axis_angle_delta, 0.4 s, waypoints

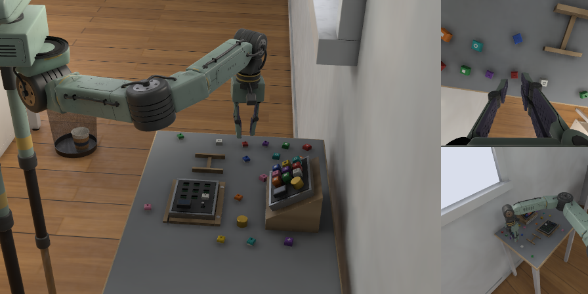R 734 55 856, -1 0 -100, -100 -6 1, 26. Base. Camera 603 -1417 1694, 4 85 -52, 100 -3 2

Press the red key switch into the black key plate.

position: 0.0 0.2 -0.4; rotation: 0.47 -0.87 0.17 0.3
base: -0.1 0.0 0.0
